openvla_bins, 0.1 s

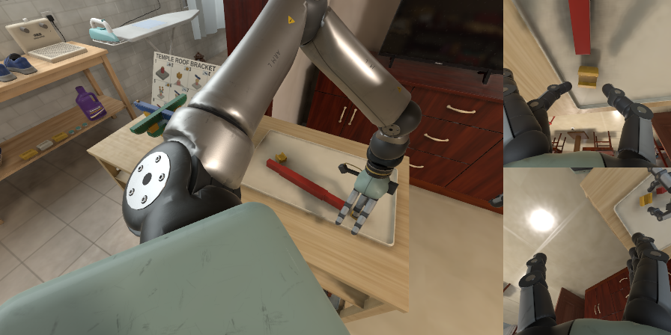R 491 100 316, 0 67 74, -42 -67 61, 126, tips 0 -75 145, 23 74 147, 0 74 147, -23 74 147. L 339 124 615, 8 77 63, 73 -48 49, 47, tips 0 33 145, 23 -103 129, 0 -32 146, -23 -103 129. Base. Head 65 48. Camera 598, 0 -67 -74

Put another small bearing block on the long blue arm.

128 128 128 128 128 128 255 128 128 128 128 128 128 128 128 128 128 128 128 128 132 132 128 128 128 95 128 127 128 128 128 128 128 128 128 128 128 128 128 128 128 128 128
